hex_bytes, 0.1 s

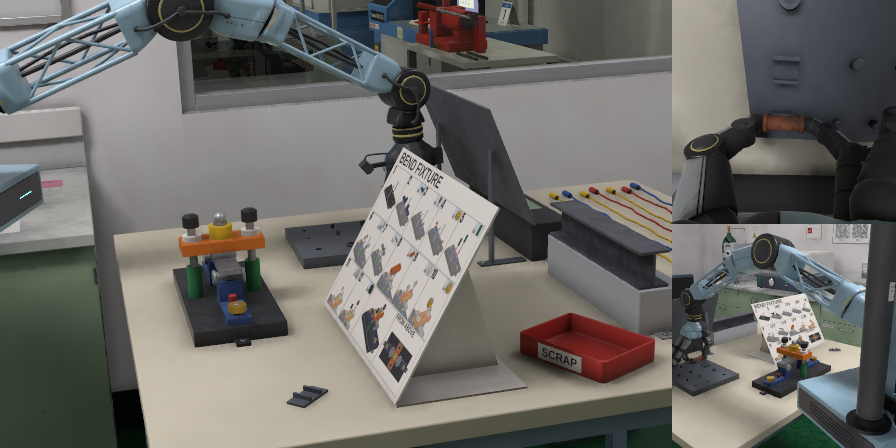R 134 595 2042, 7 100 1, -20 1 98, 52, tips 0 -39 176, 30 124 157, 0 36 178, -30 125 157. Base. Camera 642, -1 27 96, 100 4 0

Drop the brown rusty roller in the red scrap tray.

800800800800800800C218007CE8018008008008007E780D800800800800800800
